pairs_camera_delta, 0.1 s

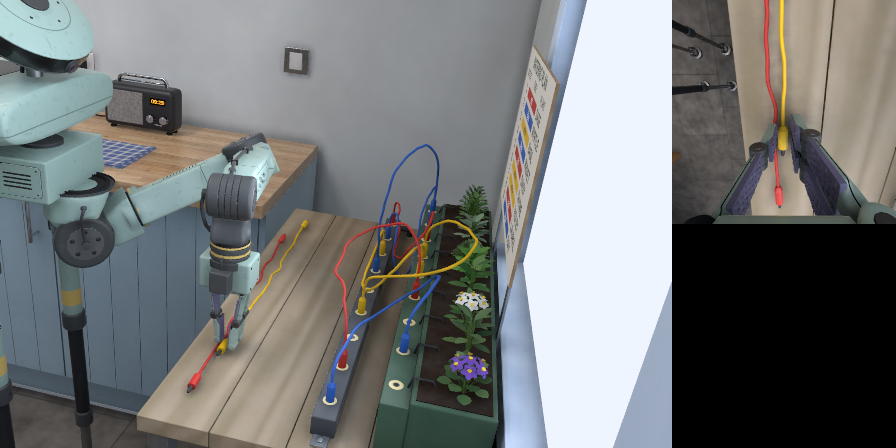R -182 182 1052, -10 91 40, 97 17 -16, 16. Base. Camera 628, 10 -91 -40

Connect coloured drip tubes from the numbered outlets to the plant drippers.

position x=+0 y=+5 z=+2 rotation rx=-0.1 ry=+0.1 rz=-0.1 | base forward=+0 left=+0 turn_left=+0.0
